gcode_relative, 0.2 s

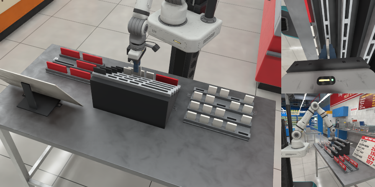R 508 116 111, 0 1 -100, 94 34 0, 7. Base. Camera 1303 768 957, -56 -44 -70, -64 77 3

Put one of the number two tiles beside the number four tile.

G91 G1 X0.1 Y-0.8 Z-3.9 A0.0 B0.0 C0.0 S0.3
